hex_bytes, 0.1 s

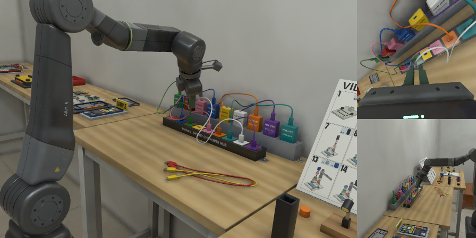R 54 259 1037, 9 86 51, 27 47 -84, 11. Base. Camera 385, 1 29 96, 100 -4 0

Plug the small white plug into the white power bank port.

9008567F07C68DA6F3FFF800800800
